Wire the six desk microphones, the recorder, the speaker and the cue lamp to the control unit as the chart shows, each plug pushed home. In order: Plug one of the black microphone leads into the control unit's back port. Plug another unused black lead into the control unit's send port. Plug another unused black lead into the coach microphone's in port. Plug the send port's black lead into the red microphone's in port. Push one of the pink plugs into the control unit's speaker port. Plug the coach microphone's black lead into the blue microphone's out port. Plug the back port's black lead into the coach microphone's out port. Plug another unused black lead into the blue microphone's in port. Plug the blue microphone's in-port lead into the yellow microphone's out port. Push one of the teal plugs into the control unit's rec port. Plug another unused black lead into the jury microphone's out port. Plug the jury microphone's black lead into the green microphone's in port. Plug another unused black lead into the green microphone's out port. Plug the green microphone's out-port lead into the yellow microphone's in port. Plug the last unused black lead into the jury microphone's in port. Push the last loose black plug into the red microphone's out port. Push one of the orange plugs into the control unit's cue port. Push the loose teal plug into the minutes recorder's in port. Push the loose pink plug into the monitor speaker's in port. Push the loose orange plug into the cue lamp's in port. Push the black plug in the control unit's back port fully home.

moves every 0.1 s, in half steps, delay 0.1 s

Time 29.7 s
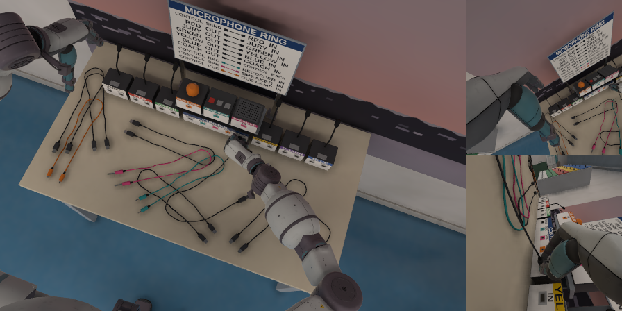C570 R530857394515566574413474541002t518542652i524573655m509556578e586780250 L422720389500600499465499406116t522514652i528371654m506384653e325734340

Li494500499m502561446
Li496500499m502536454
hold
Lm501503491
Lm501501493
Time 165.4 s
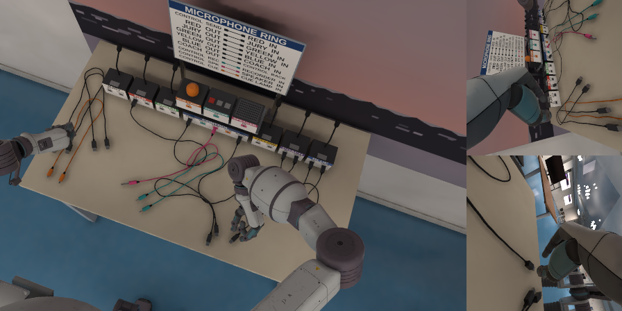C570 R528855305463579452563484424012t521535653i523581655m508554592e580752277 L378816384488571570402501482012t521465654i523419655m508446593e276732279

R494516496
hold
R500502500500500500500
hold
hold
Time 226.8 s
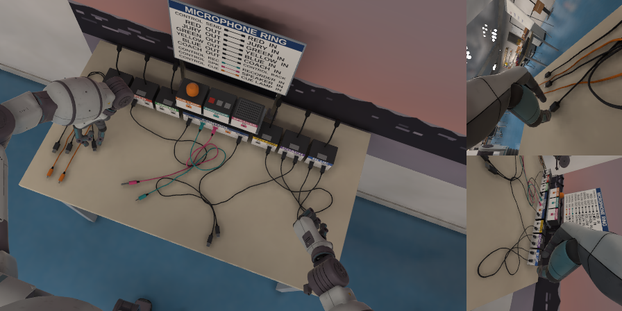C570 R588815309554571545435500576011t522536653i523580655m509554593e602733162 L391858390497587451597513518011t521464653i523420655m509445593e360747355

L500506511492496501500
L498508507494498500500
L498510505
L499512503
L500512500
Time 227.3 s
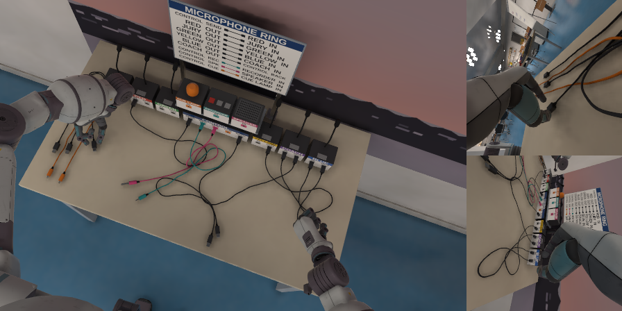C570 R588815309554571545435500576011t522536653i523580655m509554593e602733162 L391860392498584446597515519011t521464653i523420655m509445593e363750355

L502512499
L500510500
L500508500
L500508500
L500506500
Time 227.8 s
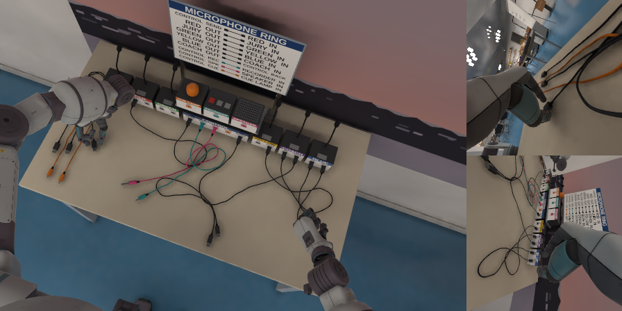C570 R588815309554571545435500576011t522536653i523580655m509554593e602733162 L391863392498584446597515519011t521464653i523420655m509445593e365752355

L500500500
Lt501501501
hold
Lt501501501
hold
Lt502501500
hold
L500506500
L498512501
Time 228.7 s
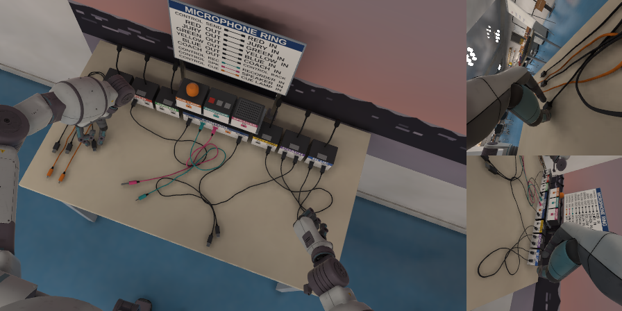C570 R588815309554571545435500576011t522536653i523580655m509554593e602733162 L391863392498584446597514519011t521464653i523420655m509445593e364752355

L498514501t502502500
hold
Lt505503501
hold
Lt506504501
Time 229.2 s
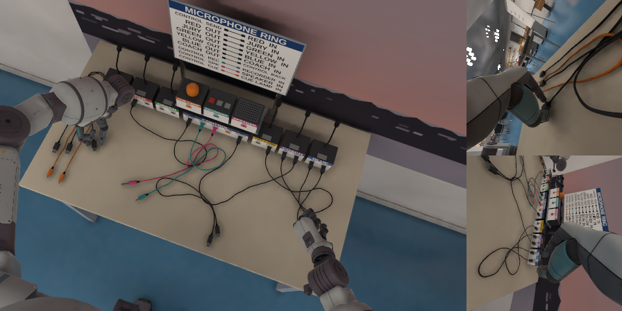C570 R588815308554571545435500576011t522536653i523580655m509554593e602733163 L391863392499584446597514519010t518463652i523420655m509445593e365752355

Lt504499501i501504500
Lt503498501i500505500
Lt503497501i500505500
Lt503496501i500505500
Lt504496500i501505500
Lt504495500i501505500
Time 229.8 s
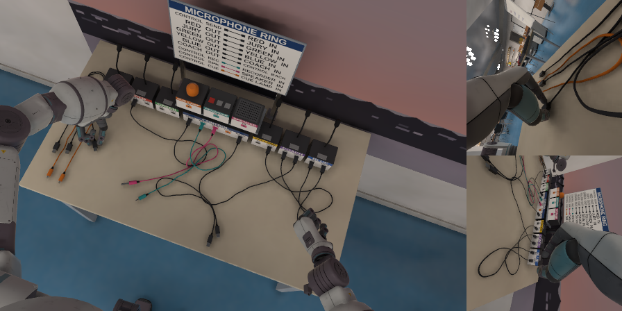C570 R588815308554571545435500576011t522536653i523580655m509554593e602733162 L392863392499584446597513520004t517460653i524426655m509445593e365752355

Lt504495499i500504499m500500499
Lt505489497i502510496m500501496
Lt506482495i503516494
Lt506482495i503516494m500500496
Lt506482495m500500496
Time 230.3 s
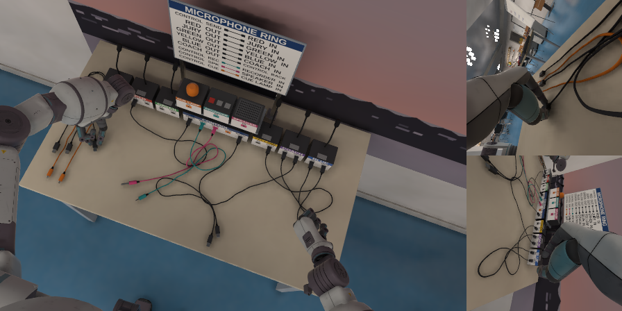C570 R588815308554571545435500576011t522536653i523580655m509554593e602733162 L392864392499584446597514520001t517459653i525429655m509446589e365752355

Lm500500496
Lm500500496
Lm500500496
hold
L495502493499498503500m500500496
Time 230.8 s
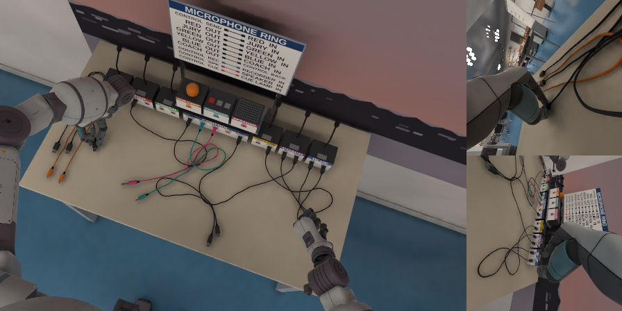C570 R588815308554571545435500576011t522536653i523580655m509554593e602733162 L391864392499584446597514519001t517458653i525429655m509446583e365752355

L493496488
L494484485500492500500
L498472488500486500500t506485496i501513496m500498498
L501468491500478500500t506487496i501511496
L504476494498470501500t505488497i501510497m500499499
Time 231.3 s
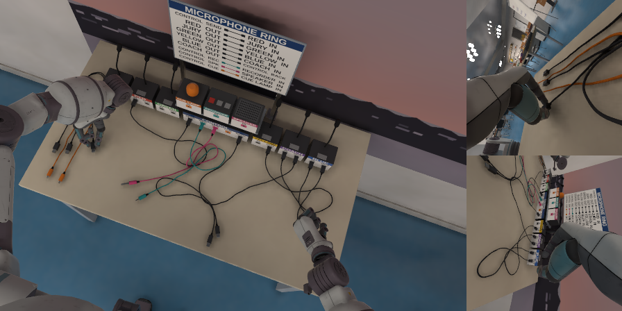C570 R588814309554571546435500576011t522536653i523580655m509554593e601733162 L391860390502584447595515527002t518458653i524428655m509444579e360750354

L508480497498464501500t504490497i501509497
L511486500499460498500t503488497i501511497
L510486503499460498500t503490497i501509497
L510486503499460498500t503488497i502511497
L511484502500460500500t503490498i502509497
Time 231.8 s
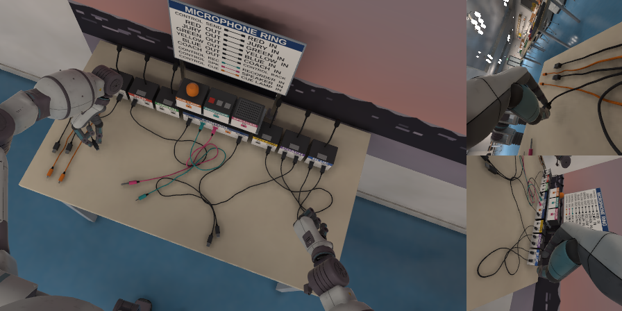C570 R588815309554571545435500576011t522536653i523580655m509554593e602733162 L394855390519585450581515556003t519459653i524428655m509444578e356751353

L514486503498460501500t503488497i502511496
L515486505497460499500t503486496i502513495
L515488505499460498500t503484495i502514495e478498493
L515488505499460498500t503483495i502515495
L522490507499458498500t504482494i502516494
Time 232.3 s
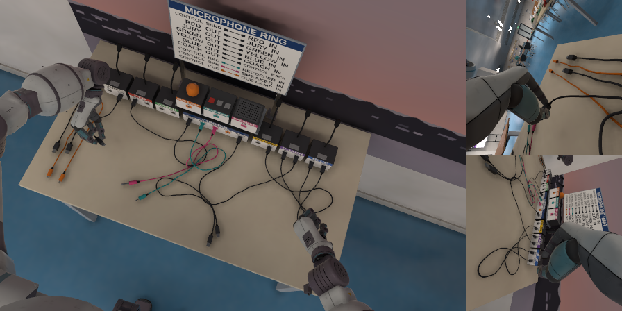C570 R588815309554571545435500576011t522536653i523580655m509554593e602733162 L399851391535585460556515581002t519458653i525428655m509444578e351751351

L524498508499458498500
L532500512501460497500
L535502513501460497500
L538502516499460498500
L537504514499460498500
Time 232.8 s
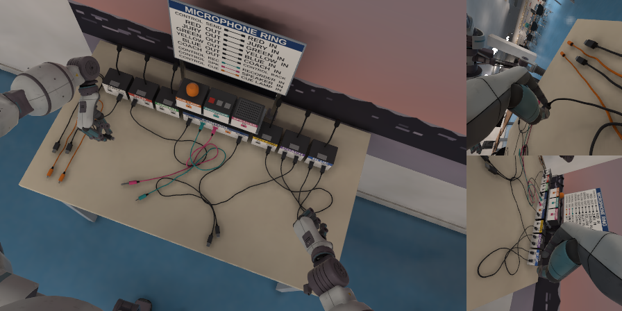C570 R588815309554571545435500576011t522536653i523580655m509554593e602733162 L407850395547585476523515596002t519458653i524428655m509444578e346753349

L538504516501460497500
L539502518502458499500
L539502518501458497500e478498491
L538502516501460497500
L538502516501460497500
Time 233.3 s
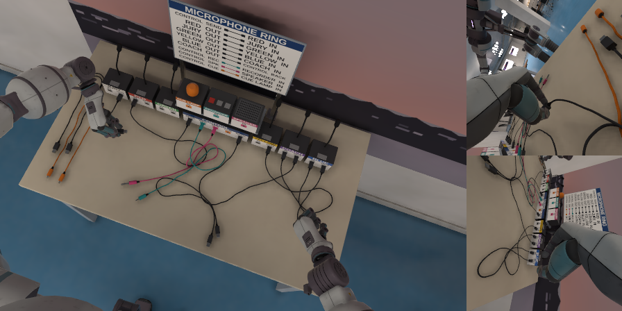C570 R588815309554571545435500576011t522536653i523580655m509554593e602733162 L417851400553585494488515598002t518458653i524428655m509444578e341753347

L540502515501460497500
L539504513502460499500
L539502513502460499500
L540502511501458497500
L538502511501458497500
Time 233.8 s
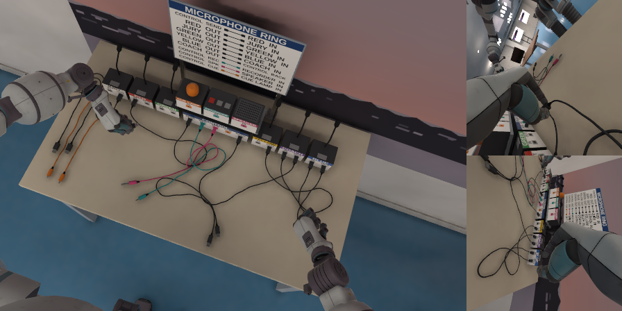C570 R588815309554571545435500576011t522536653i523580655m509554593e602733162 L427851405551585513454514588002t518458653i524428654m509444578e335754344

L540502509503460497500
L540500509504460499500
L539502507502460499500
L541502508501460497500
L540502509503460497500e490492495
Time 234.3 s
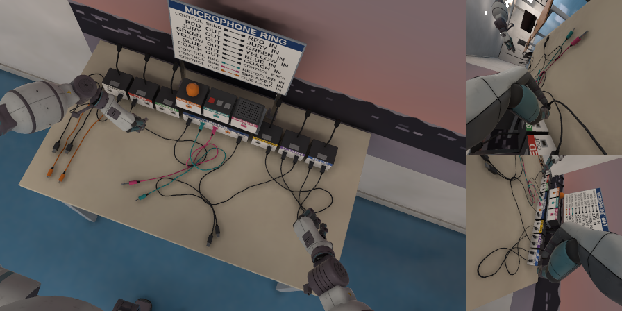C570 R588815309554571545435500576011t522536653i523580655m509554593e602733162 L437852408543585530426514565002t518458653i524428654m509444578e330753341

L538506511504462499500
L539508513504466499500
L537516514502470499500
L533520520502476499500
L527520520502484499500
